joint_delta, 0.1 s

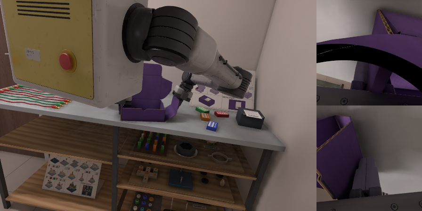R joints 67 28 -82 76 89 -78 13, 569 -115 69, -17 27 -95, 50 -80 -32, 0. L joints 76 36 -111 113 66 -69 116, 409 135 22, 0 0 -100, 54 -84 0, 9. Torso joints 488. Base. Camera -369 -392 415, 87 36 -34, 41 -90 10

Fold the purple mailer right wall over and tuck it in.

R497499500503501502502505 L492499496495491507500498 T499 B500500500
